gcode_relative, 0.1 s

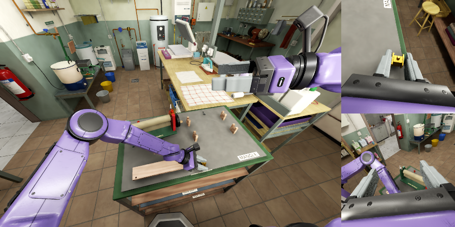R 401 -149 1369, 46 85 -25, 87 -48 -5, 94. L 366 -193 897, -8 -81 -58, -99 10 0, 31. Base. Camera 132 -5 1500, 72 -4 -69, -6 -100 0

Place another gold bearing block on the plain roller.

T2 G91 G1 X0.0 Y0.0 Z0.0 A0.0 B0.0 C0.0 S0.2
